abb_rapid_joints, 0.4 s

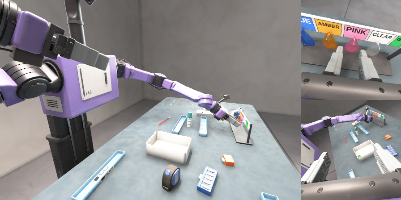R joints 140 104 71 121 124 90 -62, 368 -273 1228, 20 91 -36, 94 -28 -20, 94. L joints 66 42 97 59 29 28 45, 774 353 859, 84 3 -55, 4 -100 1, 35. Torso joints 749. Base. Camera 616 -519 1223, -37 88 -28, 92 38 -2
T_ROB_R: MoveAbsJ [140.1,104.0,71.2,120.7,123.7,90.3,-62.0], vmax, fine, tool0;
T_ROB_R: g_MoveTo 94.0;
T_ROB_L: MoveAbsJ [66.1,42.0,97.4,59.4,28.7,28.2,45.0], vmax, fine, tool0;
T_ROB_L: g_MoveTo 34.9;
Set_torso [748.7];
Set_base [0.0,0.0,0.0];

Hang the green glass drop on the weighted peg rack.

T_ROB_R: MoveAbsJ [140.1,104.0,71.1,120.6,123.6,90.4,-62.1], vmax, fine, tool0;
T_ROB_L: MoveAbsJ [68.0,52.0,97.7,79.4,25.6,42.3,49.2], vmax, fine, tool0;
Set_base [0.1,0.0,0.0];
